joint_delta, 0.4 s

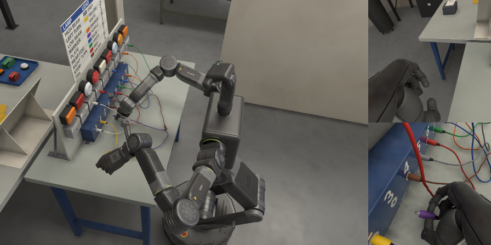R joints 103 17 -119 82 -107 78 -10, 601 -126 38, 44 23 -87, 2 -97 -25, 2, tips 17 34 107, 20 57 108, 7 45 63, -10 43 55, -22 42 51. L joints 147 75 -116 123 -102 85 -87, 431 340 279, 22 -26 -94, -75 -66 0, 12, tips 17 -28 106, 18 -66 107, 7 -44 74, -10 -40 66, -22 -39 60. Torso joints 279. Base. Camera 67 969 1299, 8 -68 -73, -98 -20 8

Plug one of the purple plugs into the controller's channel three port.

R472446523346573539429499t502510495i500490495m500500500r500500500l500501500 L500500500500500500500501t500501500i500499500m500500500r500500500l500500500
